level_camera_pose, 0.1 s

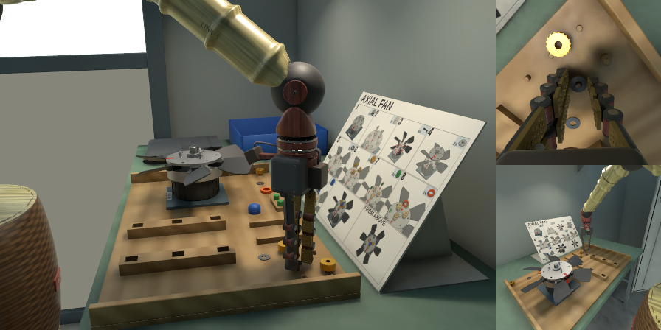R 71 348 656, -1 100 0, -50 0 -87, 24. Base. Camera 387, -1 28 96, 100 3 0
R518587414499600500450500413024 B500500500

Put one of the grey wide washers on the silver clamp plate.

R518587414499600500450500413018
